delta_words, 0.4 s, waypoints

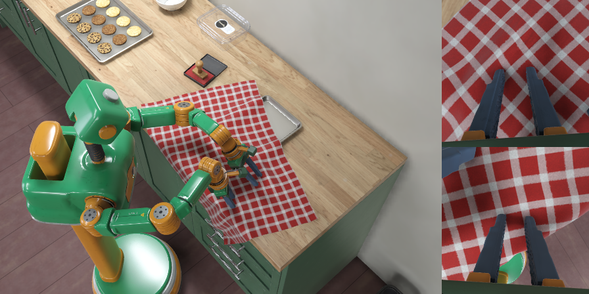R 4 1513 801, 28 96 2, 3 1 -100, 24. L 88 1513 885, 52 83 -21, -37 0 -93, 28. Camera 2439, -2 83 56, 100 2 0

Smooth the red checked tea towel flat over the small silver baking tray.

R right 39 down 2 away 6 ccw 4 tipright 7 L right 33 down 3 away 13 tipnear 1 ccw 4 tipright 3
